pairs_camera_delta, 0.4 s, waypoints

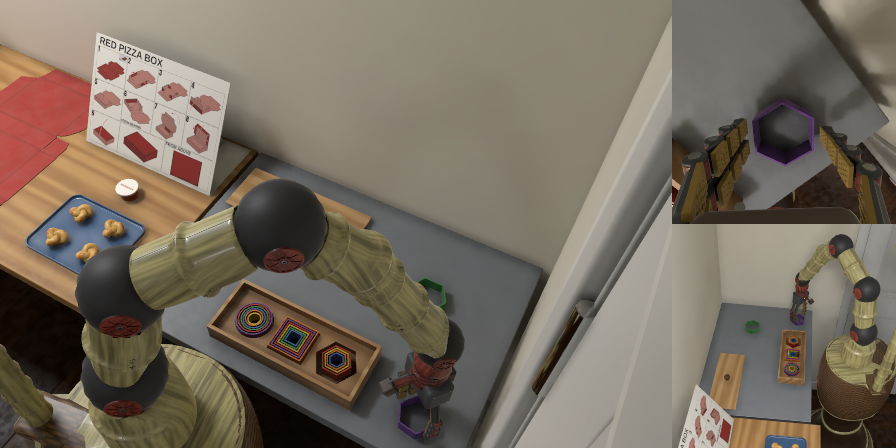R 162 367 1259, -2 63 78, 38 72 -58, 82. Base. Camera 1253, 0 -63 -78

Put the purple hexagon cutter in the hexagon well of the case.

position x=+0 y=+4 z=+4 rotation rx=+0.1 ry=+0.5 rz=-0.4 grip=-18 | base forward=+0 left=+0 turn_left=+0.0
